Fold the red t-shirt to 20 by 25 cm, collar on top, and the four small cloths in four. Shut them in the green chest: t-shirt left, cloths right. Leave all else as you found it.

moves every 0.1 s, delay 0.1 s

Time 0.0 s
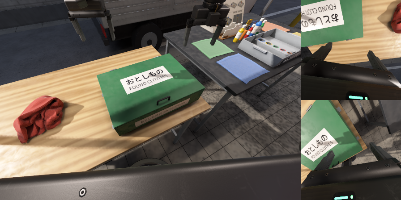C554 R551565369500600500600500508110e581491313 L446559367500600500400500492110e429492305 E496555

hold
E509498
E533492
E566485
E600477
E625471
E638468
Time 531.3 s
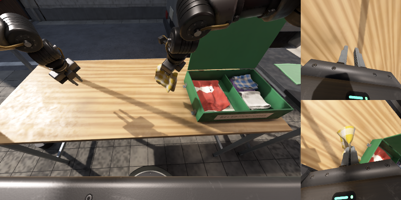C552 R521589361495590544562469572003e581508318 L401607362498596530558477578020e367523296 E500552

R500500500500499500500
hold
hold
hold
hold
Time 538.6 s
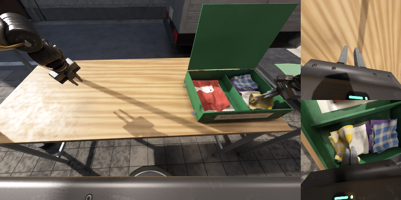C552 R657621350487596526499473596003e652543272 L401607362498596530558477578020e367523296 E500552

R500508508497500499500
R500505505498500499500
hold
R500500501
hold
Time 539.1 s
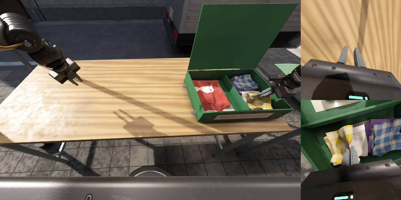C552 R656625353489597522498478597003e648543280 L401607362498596529558477578020e367523295 E500552

R500500500
hold
R500501500
R500502502499499500500
R499504504498499500500
R499506506497499499500
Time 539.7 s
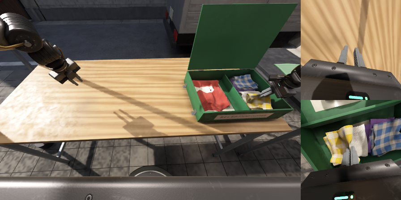C552 R656625354489597522498478597003e648544281 L401607362498596530558477578020e367523296 E500552

R499508507497499499500
R499509508497499499500
R499510507497500498500
R500510506497500498500
R500508505497500498500
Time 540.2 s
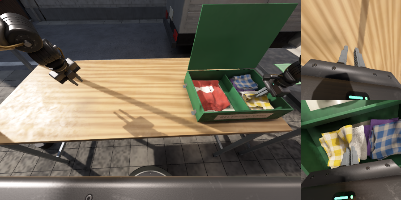C552 R656629357490598517496483598003e643545289 L401607362498596530558477578020e367523296 E500552

R500505504
R500503503499500499500
R500501501
hold
hold
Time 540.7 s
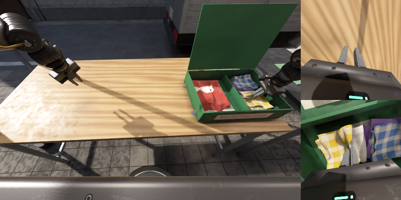C552 R656632359492599514496486599003e639546294 L401607362498596530558477578020e367523296 E500552

R500498503500500500519
R500496506
R499494510
R499493513
R499492515501500500500
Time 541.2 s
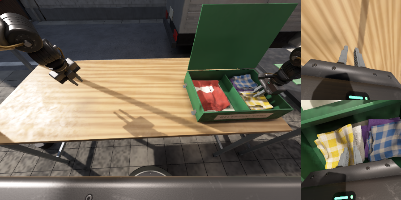C552 R656631361492599514496486599022e637546296 L401607362498596530558477578020e367523296 E500552

R499490516503500499500
R500487513504500498500
R500484507505501497500
R500481503507501497500e516484479
R500480501507500497500e517486477
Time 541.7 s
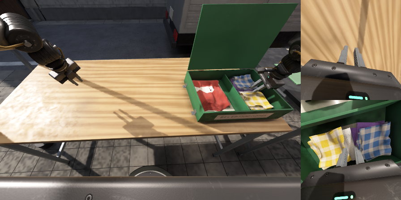C552 R656625368495598518496481598022e635544299 L401607362498596529558477578020e367523295 E500552

R500480500507500497500e515489479
R499481500506500497500
R498481500506500497500
R497481499506500497500
R495481497506499497500
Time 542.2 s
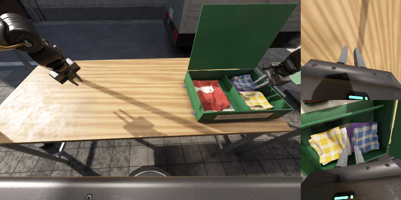C552 R655616368500595530495470595022e642538288 L401608362498596529558477578020e367523296 E500552

R494482497506499497500
R493484497505500497500
R493487497504500498500
R494490497503500498500
R496493498503500499500
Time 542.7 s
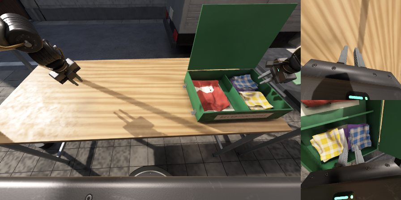C552 R652607367505592539493462592022e647537279 L401608362498596530558477578020e367523296 E500552

R498496499
hold
hold
hold
R498499499500500500503 L501497501501503500500
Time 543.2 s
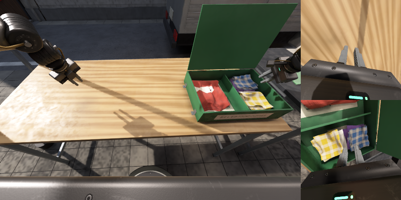C552 R651605366506591541492459591022e649536277 L401608362498596530558477578020e367523296 E500552

R496497498501500500506 L502493502502506501500
R493495497 L503489504503509502500
R491493496502499500508 L504486505504512502500
R489492495502499500500 L505484507505514503500
R488492494503500500504 L506483507505515503500
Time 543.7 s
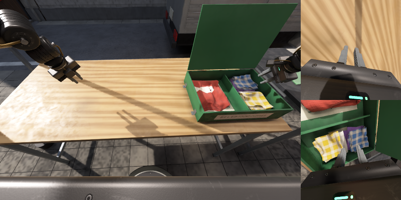C552 R649603365505590542492458590032e649536275 L402604364500594533568475569020e366522294 E500552

R487492495503500500500 L506483507505515503500
R488494495502500500504 L506483507505515503500
R488494494502500500500 L506483507505516503500
R487493494503500500504 L506483507505516503500
R487493494 L506482507505515502500
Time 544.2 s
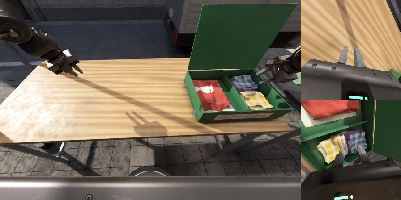C552 R643600363506588546492454588040e651537271 L405595368505591541585475546020e366519292 E500552

R487494494502499500504 L506482507505515502500
R486496494502499500500 L505483507505516503500e499493494
R486497494503500501505 L505483508505516503500
R486497494503500501500 L506482507505515503500
R486496493502500500504 L507482507506515503500
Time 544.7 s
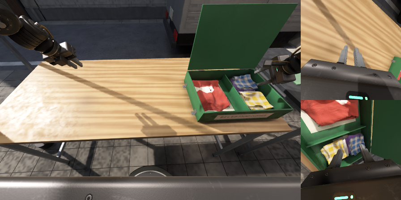C552 R636597359505586551491450586053e653537268 L408586371513588546595476519020e365516289 E500552

R485496493502500500500 L506482507506515503500
R485497493502500501505e501497495 L505483507505516503500
R484498492502499501500 L505483507505516502500
R485498492502499501504 L506483507505516502500
R485498492502500500500 L506483507505515503500
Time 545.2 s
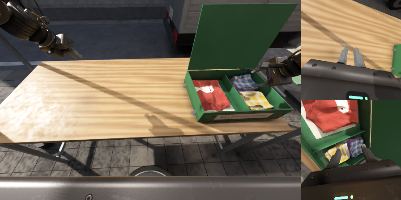C552 R628595356504584554491446584062e654537265 L411577375522584549598481490020e365514287 E500552

R484498492502500500505 L507483507505515503500
R483498492502500501500 L506482508505515503500
R484498492502500501504 L505483507505515503500
R484498491502500501500 L506482507505516503500
R484499491502499500504 L506483507505515503500
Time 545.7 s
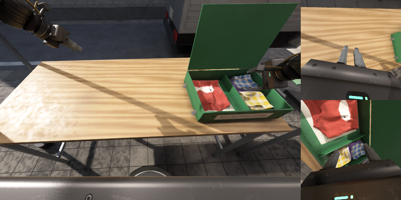C552 R620594352504582557492443582075e654537264 L414568379531581550592488463020e366512288 E500552

R484499492502499500500 L506484507505514502500e506492501
R486499494502500501500 L505487506504512502500
R489499495 L503490504503509502500
R493500496 L502493503502506501500
R496500498 L501496501501504500500
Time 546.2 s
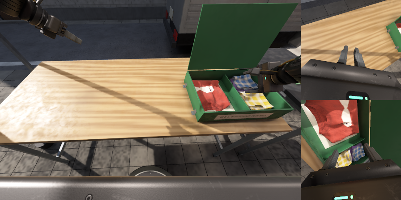C552 R613594348503580560492440580079e654537264 L417561382538579548581495442020e369509289 E500552

hold
hold
hold
hold
R500497499e500496499 L500497500e499497500
R500492499e500490499 L500491500e499491500
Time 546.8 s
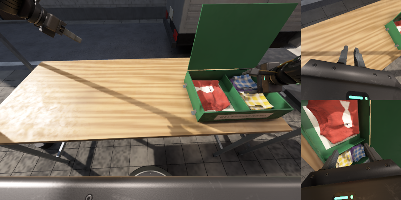C552 R612594347503580560492440580079e654537265 L417560382540579547579496439020e369509289 E500552

R500484500e500484499 L500484500e500484500
R500479500e500480499 L500479499e500480499
R500473500e500477500 L500473500e501476499
R500473500e500476500 L500472500e501475499
R500476500e500477500 L500475500e500476500
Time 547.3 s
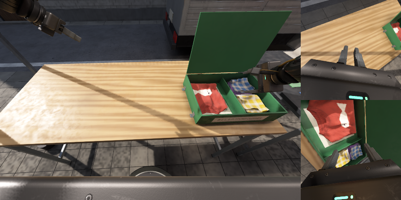C552 R612592347503580560492440580079e654537264 L417559382540579547579496439020e369509289 E500552

R500477500e500477500 L500477500e500477500
R500477500e500477499 L500478500e500477500
R500477500e500477499 L500477500e500477499
R500479499e500478499 L500479499e499479499
R500479499e500479500 L500479499e499480500
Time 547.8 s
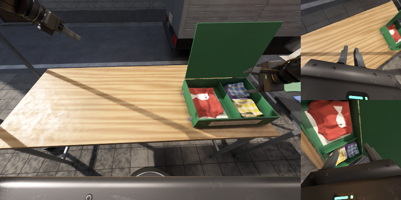C552 R612592347503580560492440580079e654537264 L417558382540579547579496439020e370509289 E500552

R500478500e500479500 L500479500e499479500
R500477501e500478500 L500478500e500477500
R500478500e500477500 L500478500e500477500
R500478500e500477500 L500478500e500478500
R500479499e500478500 L500478500e500479500
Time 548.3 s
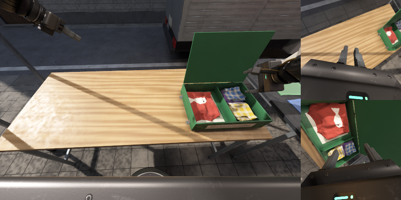C552 R612592347503580560492441580079e654537264 L417558382540579547579496439020e369509289 E500552

R500478500e500479500 L500478500e500478499
R499481500e500480500 L500481500e499480500
R500486500e501482500 L500486500e498482500
R500493500e501489499 L500493500
hold
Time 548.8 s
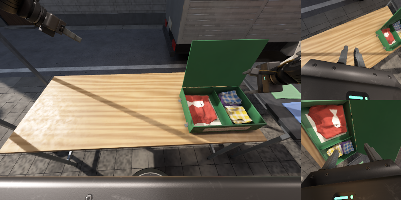C552 R612594347503580560492441580079e654537265 L417560382540579547579496439020e369509289 E500552

hold
hold
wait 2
B500500499
B502500493
B505500483
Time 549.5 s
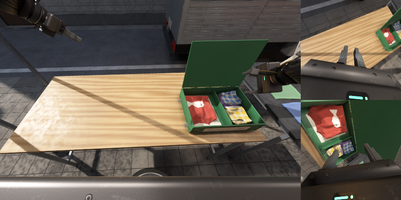C552 R612594347503580560492440580079e654536264 L417560382540579547579496439020e369508289 E500552

B508500471
R502501500 L503500502 B510500460
R503501500500500500500 B513499450
L503500501 B516499441
B518499434
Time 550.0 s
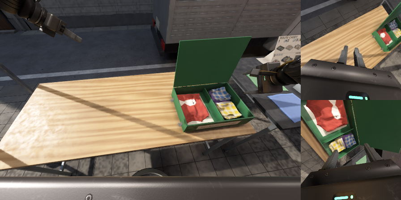C552 R612594347503580560492440580079e654536264 L417560382540579547579496439020e370508289 E500552

R501500500 B519499428
L501500501 B520498424
B522498418
B522498418
B522498419
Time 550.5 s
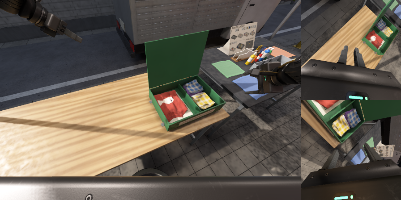C552 R612594347503580560492440580079e654537264 L418560383540579547579496439020e370508289 E500552

B522498419
B521498421
R500500499 B519498427
B518498433
B517499439
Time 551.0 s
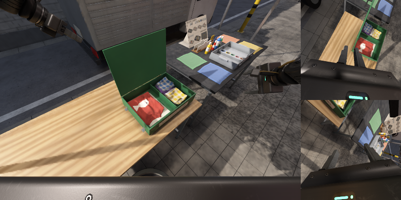C552 R612594347503580560492440580079e654537263 L418560383540579547579496439020e370508289 E500552

L499499498501500500500 B515499446
B512499456
R498499500 B509499465
L498499498 B506499477
B503499488
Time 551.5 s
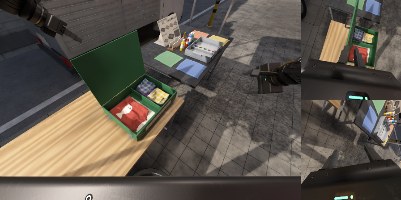C552 R612594347503580560492440580079e654537263 L418560382540579547579496439020e369508289 E500552

R498499500 L497499498
hold
hold
hold
hold
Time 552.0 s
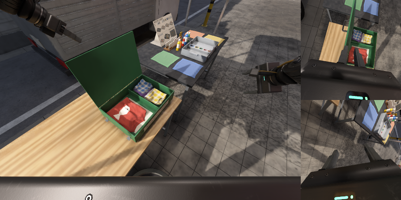C552 R612594348503580560492440580079e654536265 L417560382540578547579496439020e369509289 E500552

L501500505 B500500500
L501501511
L502504520
L502507526
L503508529500499500500
